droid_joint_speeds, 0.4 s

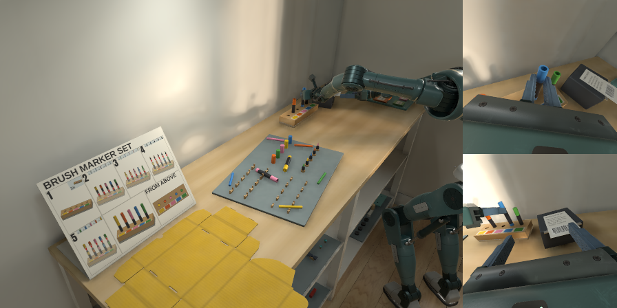R joints 78 -10 -112 43 -53 -14 -28, 661 209 109, 67 72 -18, 74 -68 0, 110. L joints 103 55 -139 76 146 17 149, 681 439 119, 94 -2 -34, -2 -100 1, 16. Torso joints 354. Base. Camera -837 1265 795, 82 -23 -53, -27 -96 0

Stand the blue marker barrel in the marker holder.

[0.00, 0.00, 0.00, 0.00, 0.00, 0.00, 0.00, 0.00, -0.09, 0.02, 0.11, -0.02, 0.01, -0.02, -0.07, 1.00, 0.000, 0.000, 0.000, 0.000]
